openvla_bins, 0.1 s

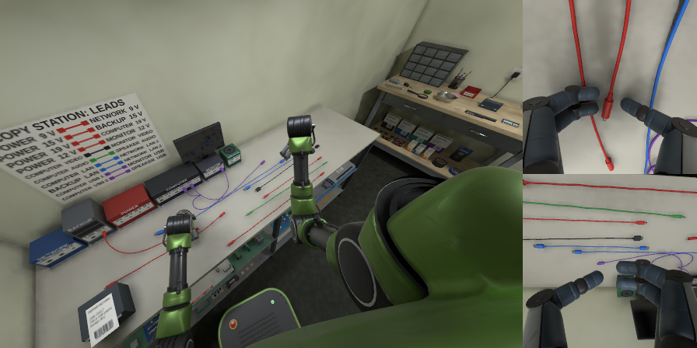R 125 -91 799, -22 46 86, -68 56 -47, 16, tips 0 -17 130, 12 16 131, -12 16 131. L -325 269 830, -2 61 79, -46 -71 54, 26, tips 0 22 129, 12 -21 131, -12 -21 130. Base. Head -24 50. Camera 1661, 0 -64 -77

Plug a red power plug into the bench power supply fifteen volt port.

128 128 128 128 128 128 32 128 128 128 128 128 128 128 128 128 128 128 128 128 128 128 53 128 128 128 128 128 128 128 128 128 128 128 128 128 128
